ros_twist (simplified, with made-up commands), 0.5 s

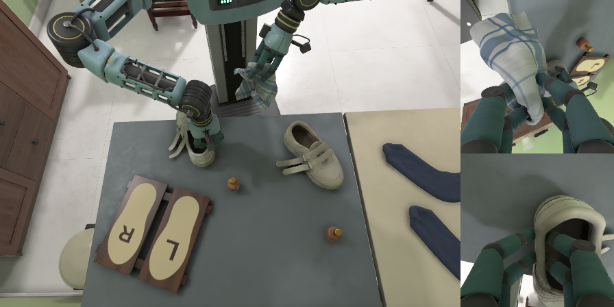R 442 -193 56, 1 1 -100, 7 -100 -1, 0, tips 19 -7 130, 19 9 130, -19 6 131, -19 -7 130. L 347 -12 200, 24 -52 -82, 90 -19 39, 0, tips 20 4 133, 19 -10 133, -19 -4 131, -19 9 133. Base. Camera 818 -168 795, -39 4 -92, 23 97 -6

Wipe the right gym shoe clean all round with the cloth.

right_twist: {linear: {x: 0.000, y: 0.000, z: -0.003}, angular: {x: -0.01, y: 0.01, z: 0.00}}
right_gripper: {position: 0.000}
right_thumb: {thumb_x: 0.000, thumb_y: -0.012, thumb_z: 0.009}
right_index: {index_x: 0.000, index_y: 0.016, index_z: 0.017}
right_middle: {middle_x: 0.000, middle_y: 0.015, middle_z: 0.015}
right_ring: {ring_x: 0.000, ring_y: -0.015, ring_z: 0.014}
left_twist: {linear: {x: 0.000, y: 0.000, z: 0.000}, angular: {x: 0.00, y: 0.00, z: 0.00}}
left_gripper: {position: 0.000}
left_thumb: {thumb_x: 0.000, thumb_y: 0.000, thumb_z: 0.000}
left_index: {index_x: 0.000, index_y: 0.000, index_z: 0.000}
left_middle: {middle_x: 0.000, middle_y: 0.000, middle_z: 0.000}
left_ring: {ring_x: 0.000, ring_y: 0.000, ring_z: 0.000}
cmd_vel: {linear: {x: 0.000, y: 0.000}, angular: {z: 0.000}}
